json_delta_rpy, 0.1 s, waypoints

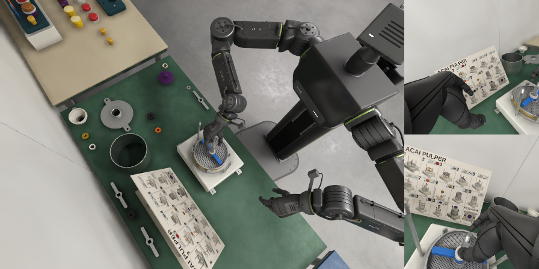R 517 -16 966, 2 41 -91, 100 -6 0, 23, tips 13 15 105, 13 64 106, 5 37 62, -9 34 55, -18 32 50. L 459 240 1103, 3 -45 -89, -100 -6 0, 26, tips 13 -13 105, 13 -66 105, 5 -37 62, -8 -34 55, -18 -33 50. Base. Camera 738 203 1844, -21 -30 -93, -91 42 7

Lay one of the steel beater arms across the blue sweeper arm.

{"right": {"position": {"x": -8.2, "y": -25.1, "z": 77.0}, "rotation": {"roll": -0.2, "pitch": 0.2, "yaw": 1.0}, "grip": 0.29, "thumb": {"thumb_x": 0.1, "thumb_y": -0.6, "thumb_z": 0.0}, "index": {"index_x": -0.1, "index_y": 0.0, "index_z": 0.0}, "middle": {"middle_x": -0.1, "middle_y": 0.1, "middle_z": 0.2}, "ring": {"ring_x": -0.1, "ring_y": 0.9, "ring_z": -0.8}, "little": {"little_x": 0.3, "little_y": -0.1, "little_z": -0.5}}, "left": {"position": {"x": -0.1, "y": -0.5, "z": 0.3}, "rotation": {"roll": 0.0, "pitch": -0.1, "yaw": 0.1}, "thumb": {"thumb_x": 0.9, "thumb_y": 0.4, "thumb_z": 0.0}, "middle": {"middle_x": 0.0, "middle_y": 0.0, "middle_z": 0.1}, "ring": {"ring_x": -0.1, "ring_y": 0.0, "ring_z": -1.5}, "little": {"little_x": 0.6, "little_y": -0.3, "little_z": 0.1}}, "base": {"forward": 0.0, "left": 0.8, "turn_left": -0.1}}
